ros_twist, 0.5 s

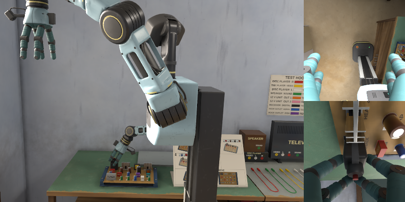R 314 -491 79, 52 1 -85, 2 100 3, 32, tips 19 -23 130, 19 25 132, -19 5 126, -19 -8 127. L 461 179 702, 0 0 -100, 0 -100 0, 112, tips 19 66 131, 19 -66 131, -19 -66 131, -19 66 131. Base. Camera 156 962 702, -5 -98 -17, -100 4 3

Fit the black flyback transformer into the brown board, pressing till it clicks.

right_twist: {linear: {x: -0.001, y: 0.003, z: 0.083}, angular: {x: 0.00, y: 0.01, z: 0.00}}
right_gripper: {position: 0.049}
right_thumb: {thumb_x: 0.000, thumb_y: -0.019, thumb_z: 0.003}
right_index: {index_x: 0.000, index_y: 0.013, index_z: 0.000}
right_middle: {middle_x: 0.000, middle_y: 0.050, middle_z: 0.010}
right_ring: {ring_x: 0.000, ring_y: -0.047, ring_z: 0.010}
left_twist: {linear: {x: -0.001, y: 0.001, z: 0.000}, angular: {x: 0.00, y: 0.00, z: 0.00}}
left_gripper: {position: 0.112}
left_thumb: {thumb_x: 0.000, thumb_y: 0.000, thumb_z: 0.000}
left_index: {index_x: 0.000, index_y: 0.000, index_z: 0.000}
left_middle: {middle_x: 0.000, middle_y: 0.000, middle_z: 0.000}
left_ring: {ring_x: 0.000, ring_y: 0.000, ring_z: 0.000}
cmd_vel: {linear: {x: 0.000, y: 0.000}, angular: {z: 0.000}}
